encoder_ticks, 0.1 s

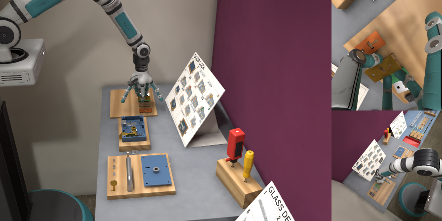R joints -16 55 94 1 31 -73, 595 158 888, 1 1 -100, 3 100 1, 31, tips 0 -24 146, 95 -31 143, 12 20 146, -12 20 145, -91 -29 145. Torso joints 826. Base. Camera 452 -1350 1713, 15 85 -51, 99 -16 2
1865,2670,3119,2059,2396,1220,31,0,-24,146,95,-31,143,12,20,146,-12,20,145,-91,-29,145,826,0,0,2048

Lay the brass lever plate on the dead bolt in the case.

1923,2621,3200,2083,2361,1141,16,0,-2,134,94,-30,143,9,2,137,-9,3,138,-89,-29,145,826,0,0,2048
